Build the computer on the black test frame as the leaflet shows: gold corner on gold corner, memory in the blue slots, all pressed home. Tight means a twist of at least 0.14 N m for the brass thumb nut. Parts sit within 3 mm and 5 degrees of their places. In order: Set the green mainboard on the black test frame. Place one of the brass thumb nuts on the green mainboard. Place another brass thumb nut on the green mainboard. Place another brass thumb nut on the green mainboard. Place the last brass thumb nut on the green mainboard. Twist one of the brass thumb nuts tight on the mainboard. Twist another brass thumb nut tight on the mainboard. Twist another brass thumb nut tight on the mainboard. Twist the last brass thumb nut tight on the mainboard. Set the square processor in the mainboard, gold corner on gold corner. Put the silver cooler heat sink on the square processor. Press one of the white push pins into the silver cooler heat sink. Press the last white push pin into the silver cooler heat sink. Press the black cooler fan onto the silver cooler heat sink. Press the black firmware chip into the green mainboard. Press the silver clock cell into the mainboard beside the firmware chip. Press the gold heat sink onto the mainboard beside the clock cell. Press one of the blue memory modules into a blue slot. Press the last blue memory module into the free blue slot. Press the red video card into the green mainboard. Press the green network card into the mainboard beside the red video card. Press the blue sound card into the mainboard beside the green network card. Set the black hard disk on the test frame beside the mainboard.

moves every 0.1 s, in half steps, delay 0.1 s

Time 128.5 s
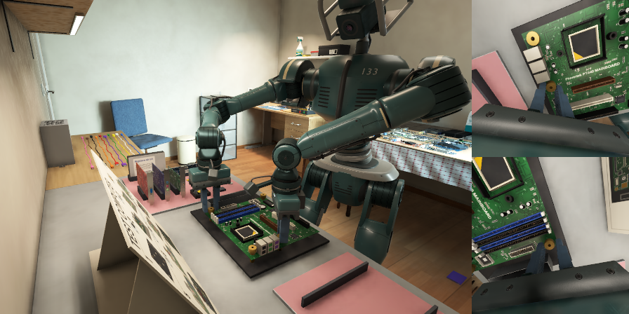C518 R481597430500600500413500450023e484535504 L529596393500600500508500600021e594508379

R498500496500378500500 L500500504500390500500
R498500496500394500490 L498500505500380500500
R500500500500476500500 L495500504500378500500
R500500500500564500500 L495500504500378500500e488482512
R501500502500610500500 L496500502497378499500
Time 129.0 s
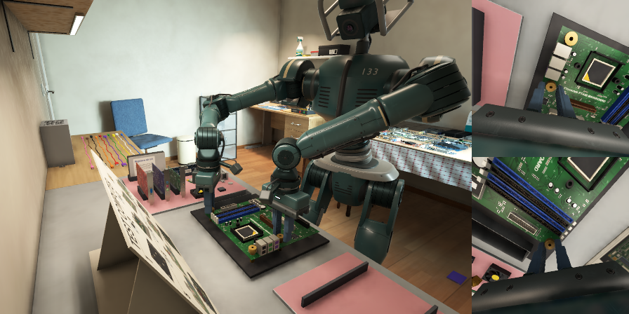C518 R481597429500600500478500402019e484533503 L529596394500600501429499570023e593506380

R501500502498618501500 L496498502497396499490
R503500501498618501500 L498500501500478500500
R503500501498618501500 L503500497500564500500
R504500498500618500500 L505500496502608499500
R504498498500618500500 L503500497502618499500
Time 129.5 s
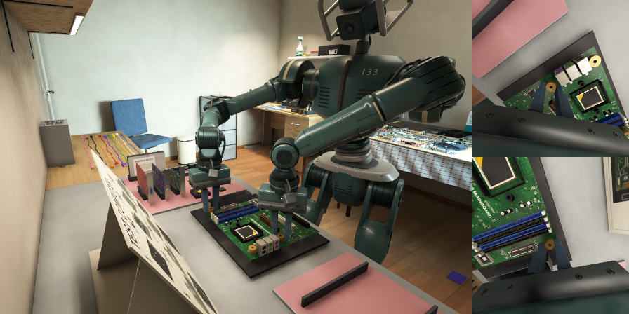C518 R481597430500600500405500469018e484536505 L528596395500600500406500535019e592504381

R505498496500618500500 L502500495501620502500
R505498496500618500500 L500500496501620502500
R504498494500618500500 L500500496501618502500
R504498494501610502500 L498500496503610501500
R502498495501570502500 L499500498502570499500
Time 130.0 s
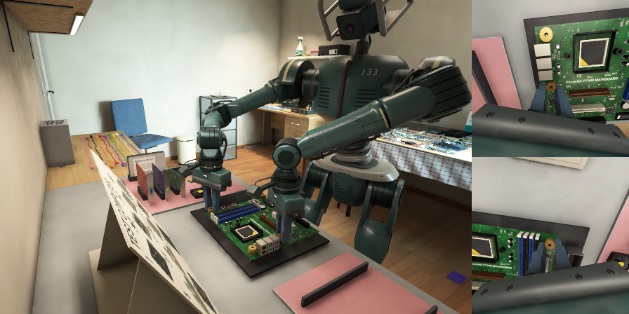C518 R483597430500600500429500570018e486540504 L529596393500600500487500599019e595508379

L498500501500528500500
L498500501
hold
R501498497498492501510
R499498498498452501504
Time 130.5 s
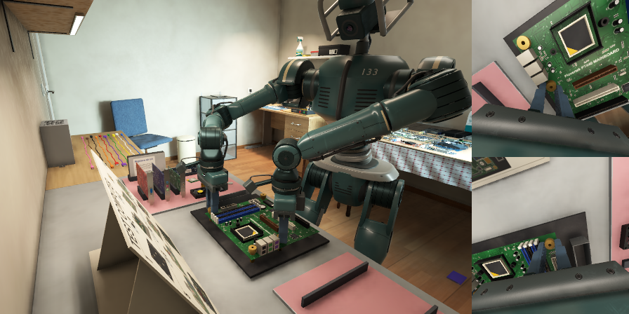C518 R483597430500600501454499589018e486541504 L529596393501600500519500598019e595509378

R498500501500408500500
R497500503500386500500
R495500504500382500500
R494500502500382500500
R494502500500382500500
